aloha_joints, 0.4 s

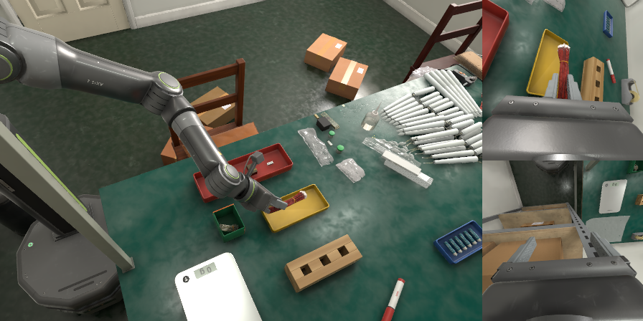R joints 122 -8 3 -152 115 -147, 596 92 580, 0 0 -100, 0 100 0, 110. L joints -3 53 81 6 -62 -64, 422 722 103, 27 70 -66, 87 11 47, 17. Torso joints 760. Camera 705 447 857, -50 26 -83, 42 91 3
[-0.061, 0.931, 1.411, 0.110, -1.085, -1.119, 0.15, 2.121, -0.139, 0.061, -2.657, 2.009, -2.557, 1.00, 0.760]

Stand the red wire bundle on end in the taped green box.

[-0.220, 1.082, 1.613, 0.301, -1.011, -0.561, 0.00, 2.121, -0.139, 0.060, -2.658, 2.007, -2.558, 1.00, 0.760]
